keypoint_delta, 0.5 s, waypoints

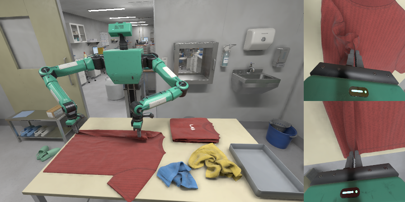R -606 643 880, 0 100 0, -7 0 -100, 5. L -107 603 760, 0 100 -1, -7 -1 -100, 5. Base. Camera 679, -2 42 91, 100 4 0

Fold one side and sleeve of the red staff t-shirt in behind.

R501484513500500505499500496 L502447532500499496501499505 B500500500
